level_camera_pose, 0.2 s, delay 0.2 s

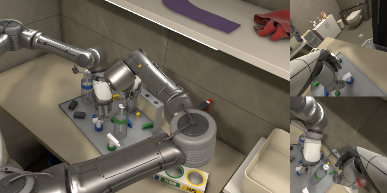R 6 722 868, 2 99 10, 37 -10 92, 26, tips 15 29 134, 25 72 135, 7 71 136, -11 43 71. L -105 862 940, -6 99 11, -47 -12 88, 36, tips 14 -25 134, 25 -77 136, 7 -77 135, -11 -44 71. Base. Camera 976, 6 63 78, 99 -10 0
R501681467502599510537490592026t500500500i500500500m500500500r500500500 L474715485494599511453488588036t500500500i500500500m500500500r500500500 B500500500

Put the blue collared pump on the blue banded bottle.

Rr500500499 L474722485495599511453488587035
